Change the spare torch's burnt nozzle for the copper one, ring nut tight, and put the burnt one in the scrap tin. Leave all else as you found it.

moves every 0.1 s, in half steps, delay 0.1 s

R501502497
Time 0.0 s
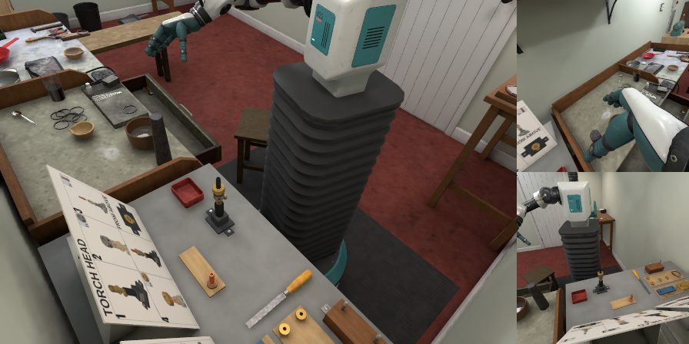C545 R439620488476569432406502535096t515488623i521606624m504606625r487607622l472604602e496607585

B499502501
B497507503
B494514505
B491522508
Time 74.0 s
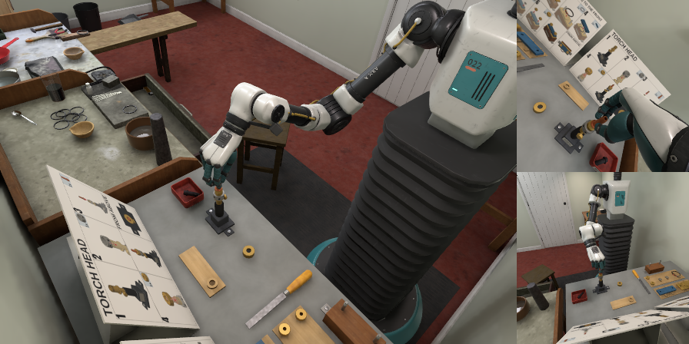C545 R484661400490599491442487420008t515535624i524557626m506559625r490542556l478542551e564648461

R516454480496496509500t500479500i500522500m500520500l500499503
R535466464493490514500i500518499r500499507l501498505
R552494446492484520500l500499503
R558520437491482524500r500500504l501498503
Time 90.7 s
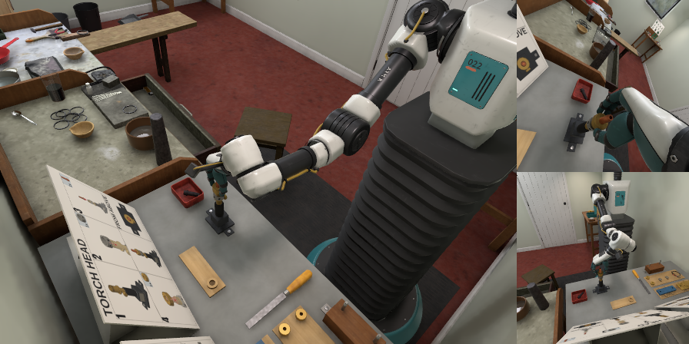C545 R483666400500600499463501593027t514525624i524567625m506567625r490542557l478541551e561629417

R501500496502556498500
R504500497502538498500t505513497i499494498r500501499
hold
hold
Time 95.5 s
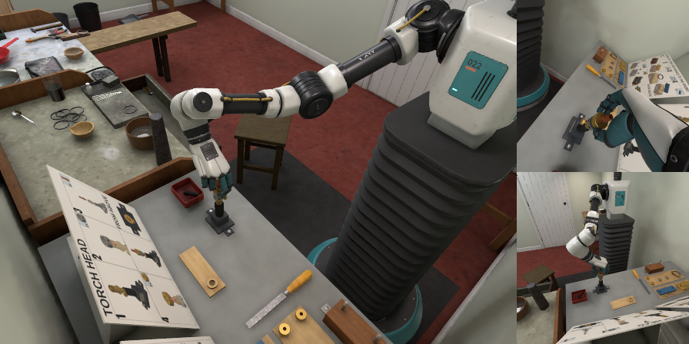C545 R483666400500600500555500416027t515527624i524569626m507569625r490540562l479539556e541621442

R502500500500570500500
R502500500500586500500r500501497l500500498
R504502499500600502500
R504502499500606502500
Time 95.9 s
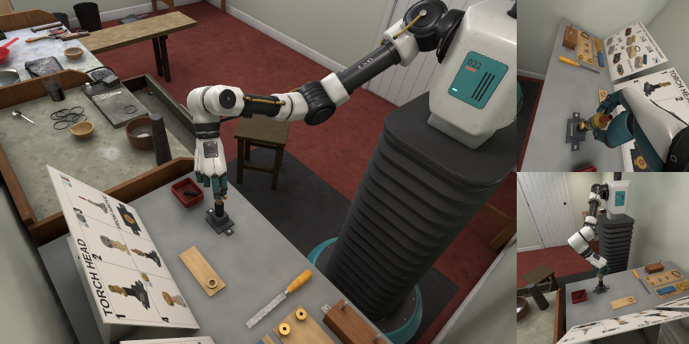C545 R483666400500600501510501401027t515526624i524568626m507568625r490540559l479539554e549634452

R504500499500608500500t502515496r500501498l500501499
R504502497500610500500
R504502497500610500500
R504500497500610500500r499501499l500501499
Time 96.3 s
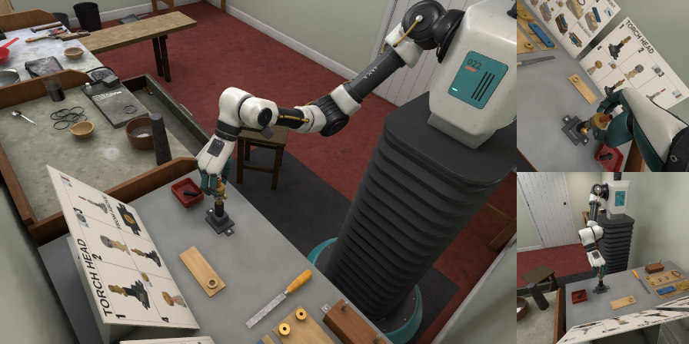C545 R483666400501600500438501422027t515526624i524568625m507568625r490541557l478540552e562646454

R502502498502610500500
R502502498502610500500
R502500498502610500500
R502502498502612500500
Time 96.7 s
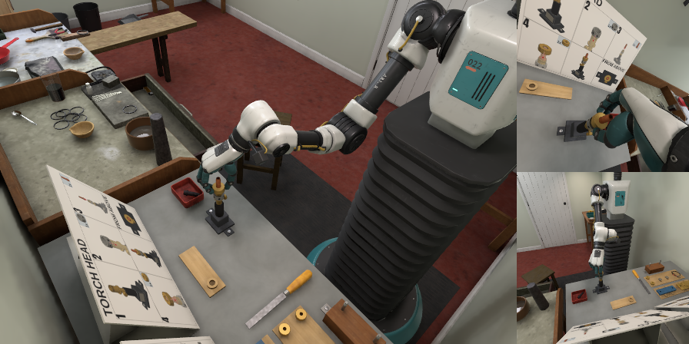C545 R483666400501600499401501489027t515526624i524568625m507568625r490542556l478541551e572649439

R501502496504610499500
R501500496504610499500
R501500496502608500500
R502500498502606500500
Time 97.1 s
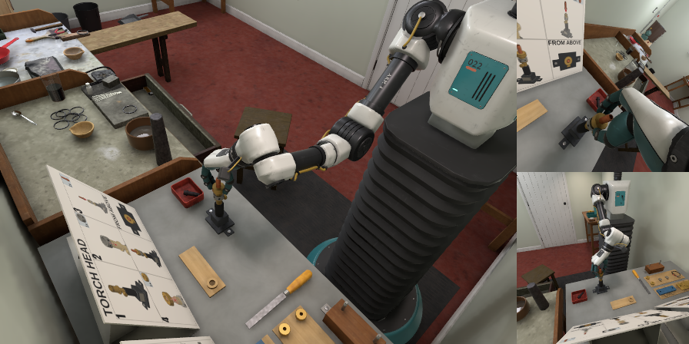C545 R483666400500600499422501562027t515525624i524567625m507567625r490542556l478541551e569640424

R502500498502590498500t504516496r500501500
R502500498500576498500
R502500498500566498500
R502500498500554498500
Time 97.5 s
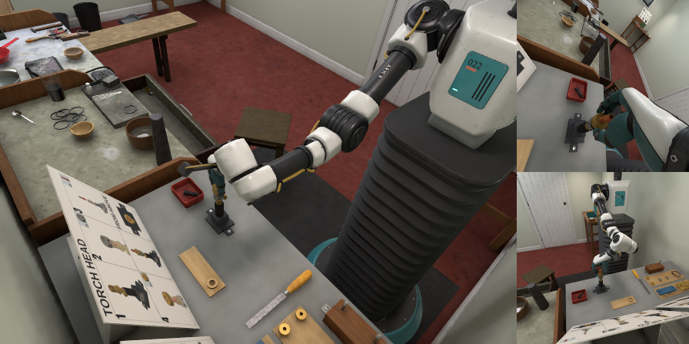C545 R483666400499600500476500597027t514526624i524567625m507568625r490543556l478541551e559624415

R502500500500532498500
Rt505516496i498493498
hold
hold
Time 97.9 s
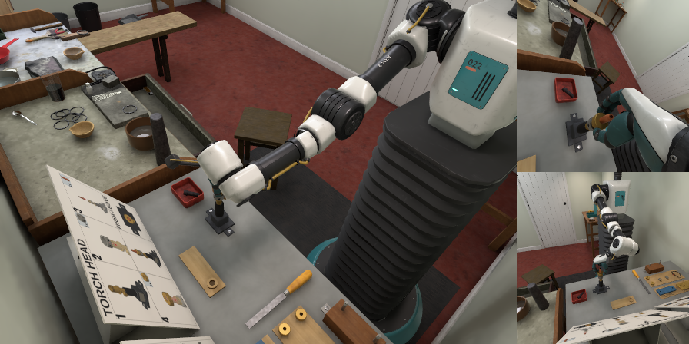C545 R483666400499600500502500600027t515526624i524567625m507568625r490543556l478541551e553613413

Rt503511498i499495499m499495499
R502500498500494498500t500502500i500499500m500499500
R502500498500474498500t500498500i500501500m500502500
R502500498500452498500t500497500i500503500m501504500
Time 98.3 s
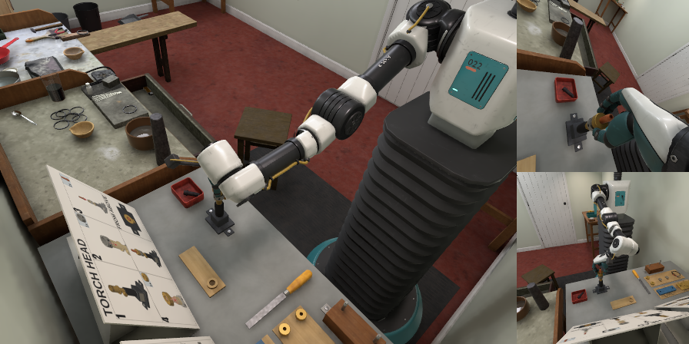C545 R483666400499600500500500600028t515525624i523568626m506568626r490543556l478541551e553614413

R504502499500440498500t500495500i500505500m501504500
R504502499500428500500
R504502499500412500500t500498500m500502500r500499502l500499501
R506502501500400500500r500499504l501497503
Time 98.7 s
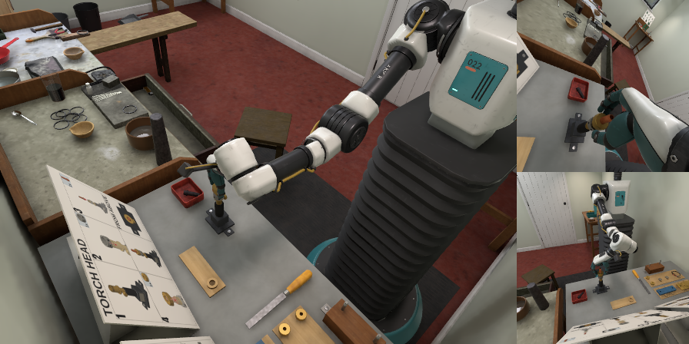C545 R483666399500600499460501592038t515520625i524573626m507573626r490543556l478541551e561629417

R504500501500394500500l501498505
R502500502500392500500r500499506
R502500502500392502500
R502500502500392502500m499500500r500499504l500500502
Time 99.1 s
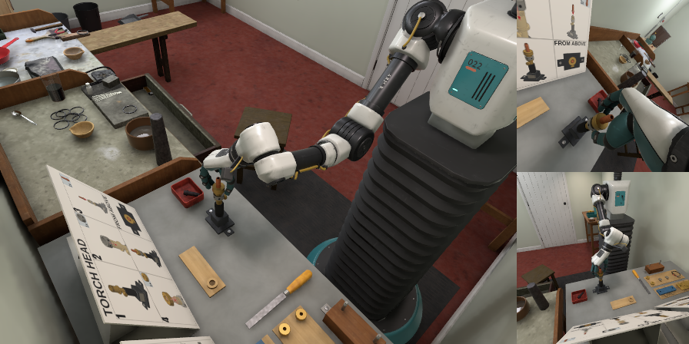C545 R483666400501600500409501540039t515520624i524574626m507574626r490541561l479539556e571644428

R502500500500390500500r500500502
R502500500500390498500r500500502l500500502
R502502500498390498500
R500502500498390498500l501500502
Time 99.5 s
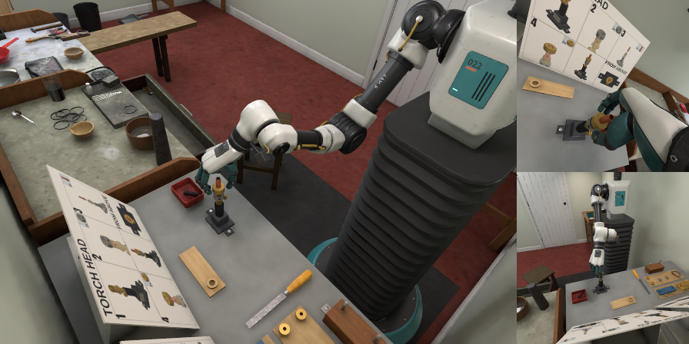C545 R483666400500600501407501464039t515520624i524574626m506574626r490541565l478539558e570649443

R500500500498390498500
R500498500498392498500
R500500500498392498500
R500500500500392498500
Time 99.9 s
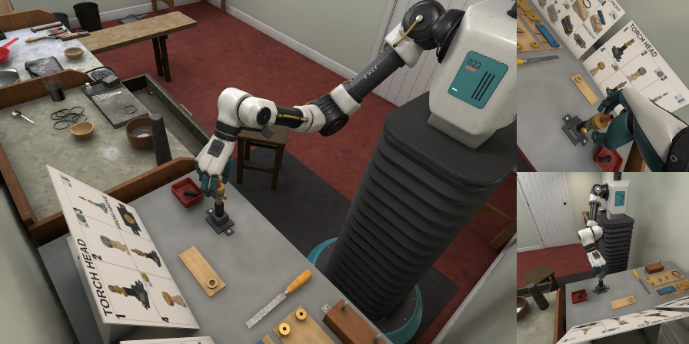C545 R483666400500600501459501409039t515520624i524574626m506574626r490541566l479539560e558644456

R500498500500394498500
R502498498500404498500
R502498498500424498500
R502498498500442498500
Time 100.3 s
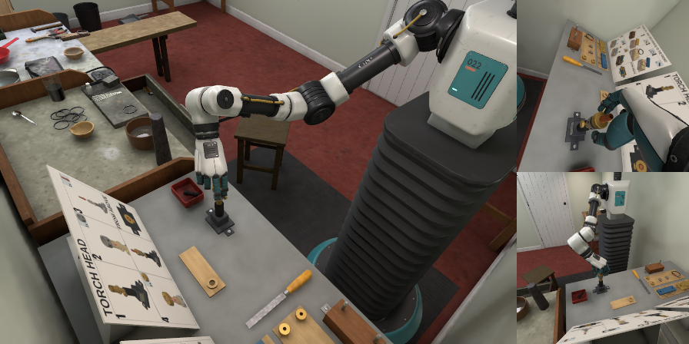C545 R483666400499600501531501405039t515520624i524574626m506574626r490541566l479539560e546629448

R502498500500452500500
R502500500500454500500
R502500502500464500500
R504498499
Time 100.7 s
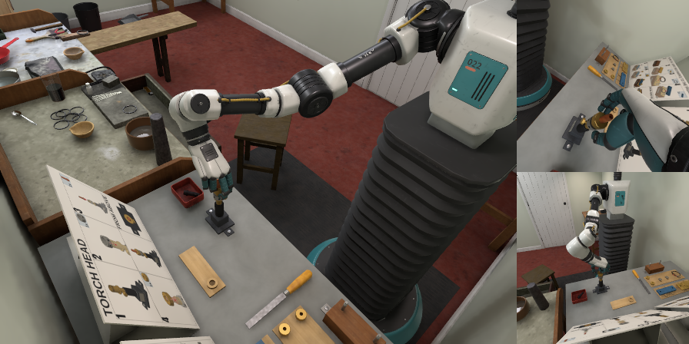C545 R483666400500600500564500424039t515520624i524574626m506574626r490541566l479539560e539615438

hold
hold
hold
hold
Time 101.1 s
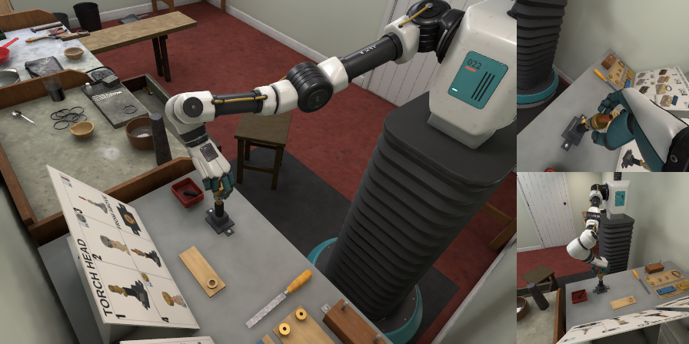C545 R483666400500600500570500429039t515520624i524574626m506574626r490541566l479539560e538610436

Rt500505500i500494500m500494500
hold
Rt500505500i500494500m500494500
R502500500500502500500t500505500i500499500m500499500
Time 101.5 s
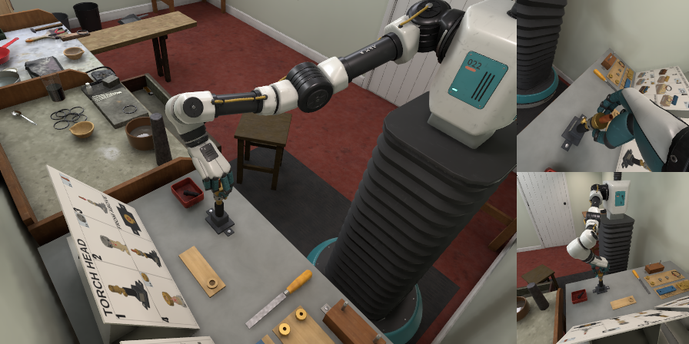C545 R483666400500600500570500429030t515524625i524569626m506569626r490541566l479539560e538611436

Rt500502499i500497499m500498499
R502502500500506500500t500508498i499494498m500495498r500500498l500501499
R502502500500522502500t501512497i499491498m500492497r500500497l500500497
R502500500500538502500t501514496m500492497r500500497l501500497
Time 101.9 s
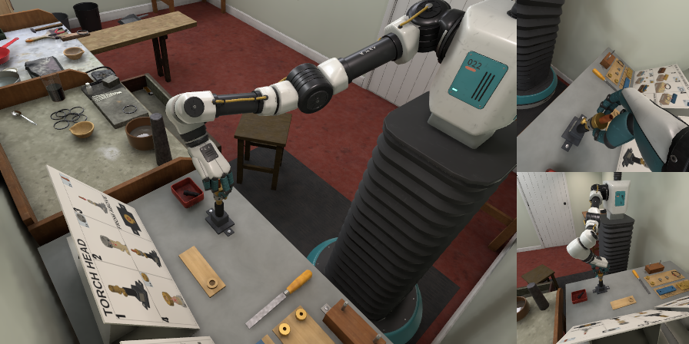C545 R483666400500600500567500426028t515525624i524568625m506568625r490541565l479539559e538612436

R502500502500548500500r500500497l501500497
R502500500500552500500t502513497r500500497
R502500500500564500500r500500497l500500498
R502500500500584500500r500500497l500500498
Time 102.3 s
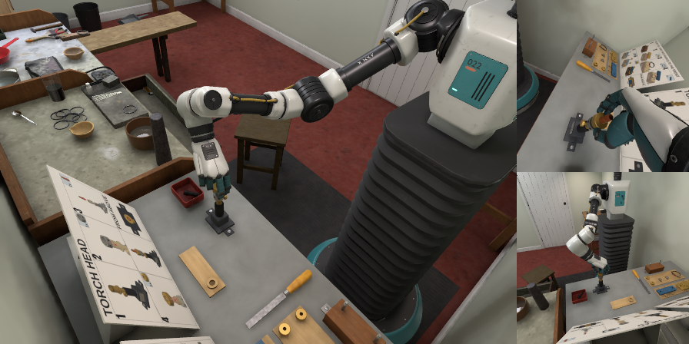C545 R483666400500600501538501408027t515526624i524568626m506568625r490540561l479539555e543625445

R502500502500598502500
R504502499500604502500m500493498r500501497l500501498
R504502499500608500500
R504500499498608500500
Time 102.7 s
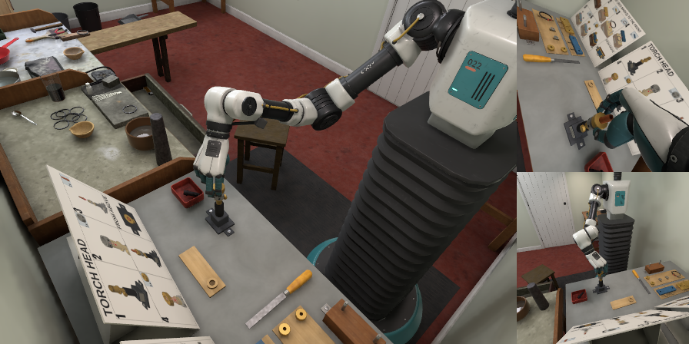C545 R483666400500600501470501405027t515526624i524568626m506568625r490541558l479540553e554640456

R504502497500608502500i498492498r500501499l500501499
R504502497502608502500
R504502497502610500500
R502502498502608500500r499501499l500501499
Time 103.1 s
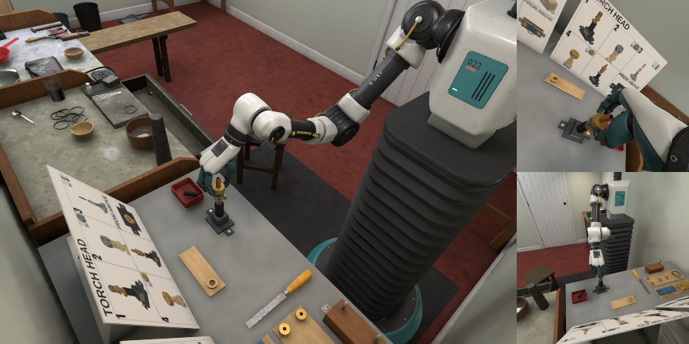C545 R483666400500600499412500453027t515526624i524568626m506568625r490542557l478541552e568649448

R502502498502610500500
R504500497502610500500
R504500497504610499500
R501502496504610499500
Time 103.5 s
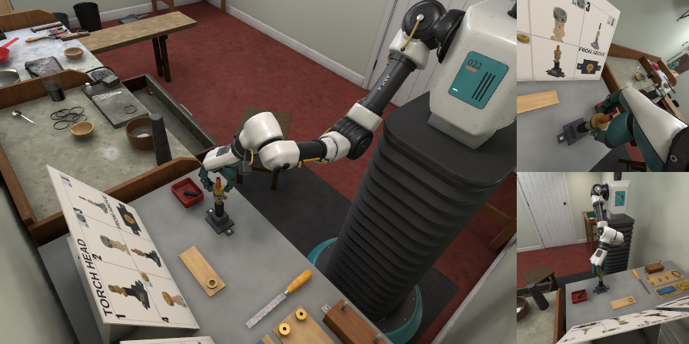C545 R483666400500600498404501529027t515525624i524568626m506568625r490543556l478542551e573647432

R501500496502608500500
R502500498502608500500
R502500498502598498500
R502500498502584498500
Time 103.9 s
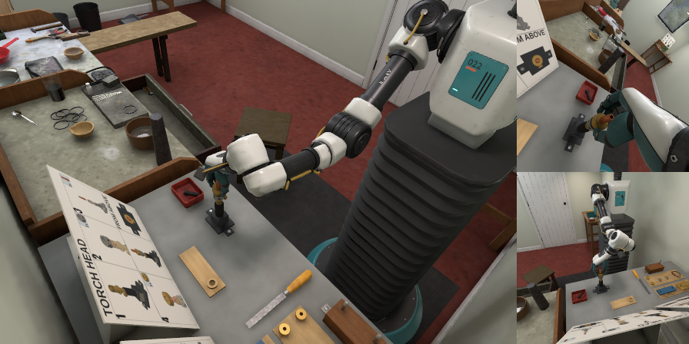C545 R483666400500600499452500587027t514525624i524567625m506568625r490543556l478542551e565634420

R502500498500572498500t504514497
R502500498500560500500
R502500498500534500500
R504500497500512498500
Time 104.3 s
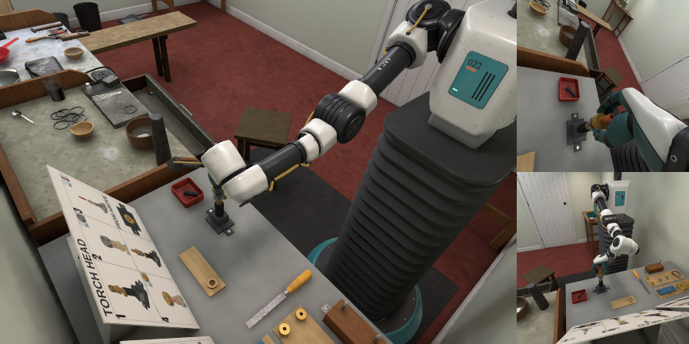C545 R483666400499600500497500600027t514526624i524567625m506568625r490543556l478542551e555617413

hold
R502500498
hold
hold
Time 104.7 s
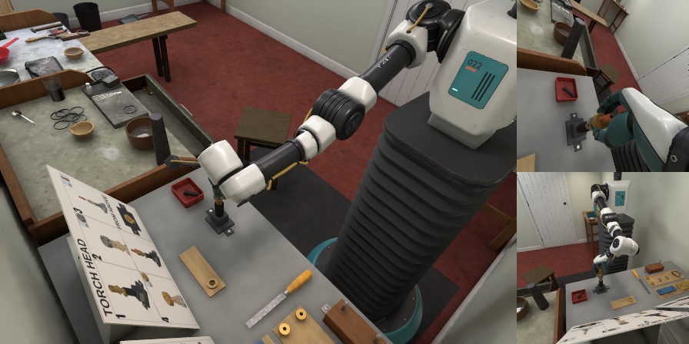C545 R483666400500600500499500600027t515526624i524568626m506568625r490543556l478542551e553614413

Rt502509498i499495499m500495499
R502500498500494500500t501502500i500499500m500499500
R502500498500472500500t500498500i500501500m500501500
R502500498500450500500t500496500i500503500m500503500
R504502499500436500500t500495500i500505500m500505500r500500501l500500501
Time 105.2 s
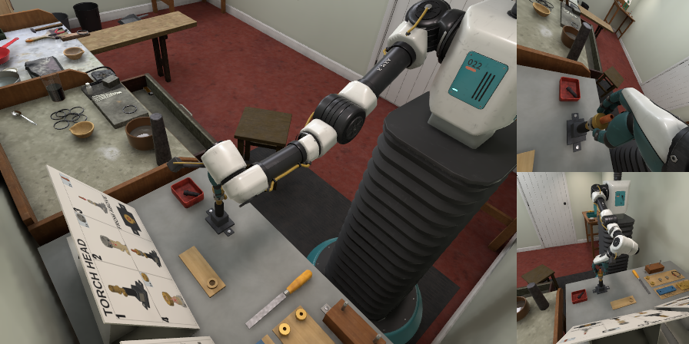C545 R483666400500600500487500599031t515524624i524569626m506570626r490543556l478542551e555617414

R504502499500422500500i500505500m500504499r500500503l500498504
R504502501500406500500i500503500r500499503l500499503
R504502501500396500500r500498506l501498505
R504502501500394500500i500499500r500499504l501500503
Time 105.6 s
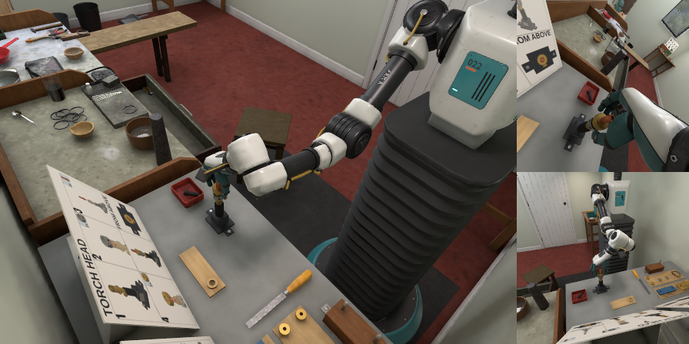C545 R483666399501600500433501574039t515520624i524574626m506574625r490542559l478541554e565635420

R504500501500392500500m500499500r500500504
R502500502500392500500r500500502l500500502
R502500502500392500500r500500502
R502500500498392500500r500500502
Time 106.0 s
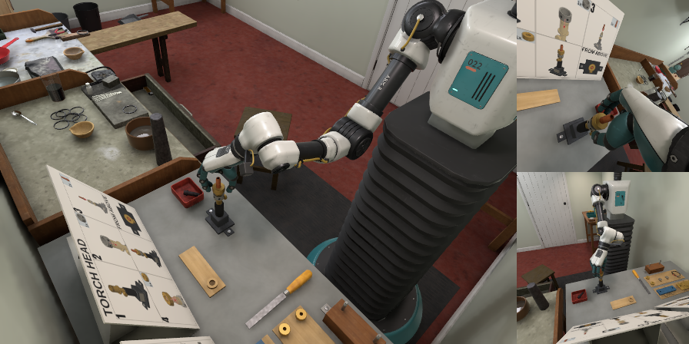C545 R483666400501600500400501506039t515520624i524573626m506574625r490541564l478540558e573647432

R502500500498392500500l501500501
R500502500498394500500r500499501
R500502500500392500500l501499501
R502500500500392498500
